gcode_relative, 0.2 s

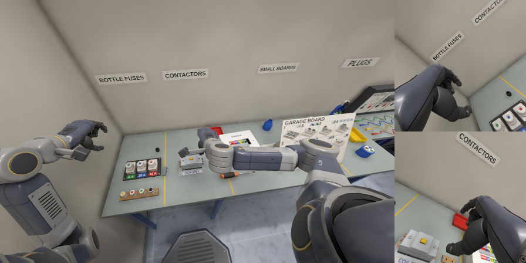R 473 -79 241, 33 10 -94, 94 -7 32, 51, tips 15 2 125, 15 92 125, 7 43 75, -10 40 66, -21 39 60. L 467 282 347, 38 -6 -92, -91 14 -39, 32, tips 15 -15 125, 15 -78 126, 7 -44 74, -10 -40 66, -22 -39 59. Base. Camera 111 -13 724, 66 -10 -74, -15 -99 0

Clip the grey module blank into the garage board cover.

T1 G91 G1 X0.0 Y28.6 Z-14.9 A1.5 B0.8 C-1.3 S50.5
T2 G91 G1 X0.0 Y0.0 Z0.0 A0.0 B0.0 C0.0 S31.2
